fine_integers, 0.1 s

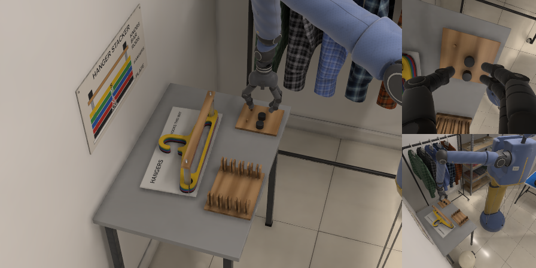R -107 -925 872, 0 0 -100, -66 76 0, 56, tips 0 -43 177, 15 36 178, -15 36 178. Base. Camera 1211 302 2504, -45 -55 -71, -75 66 -3
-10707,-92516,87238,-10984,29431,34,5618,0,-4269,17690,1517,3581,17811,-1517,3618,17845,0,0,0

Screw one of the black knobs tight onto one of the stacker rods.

-10675,-92480,87113,-10985,29461,2,4653,0,-3622,17540,1517,2887,17661,-1517,2875,17695,-2,-2,-4
